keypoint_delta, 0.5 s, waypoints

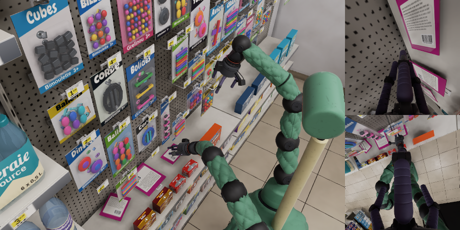R 224 863 1117, -24 97 11, 43 0 90, 102. L -11 1454 1218, -70 58 41, 53 81 -25, 28. Camera 1557, 0 69 73, 100 0 0

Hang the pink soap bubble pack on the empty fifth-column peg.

R500500500498500496502500504 L490534529498488517507485523
